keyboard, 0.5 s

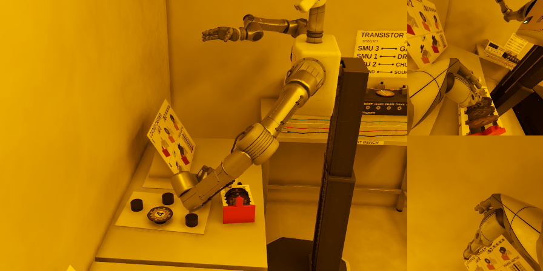R 51 440 1978, -55 8 -83, -84 -4 55, 104, tips 9 -10 133, 25 112 135, 7 113 135, -11 113 131. L 83 875 1356, 85 51 14, 16 2 -99, 8, tips 16 -35 133, 26 -60 136, 6 -58 135, -11 -45 62. Base. Camera 1859, 0 44 90, 100 1 0

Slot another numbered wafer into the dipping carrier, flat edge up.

L> a65 r14 s7 k11 e1 j12 z19 thumb -1 8 0 index 0 -11 0 middle 0 -11 0 ring 0 1 6
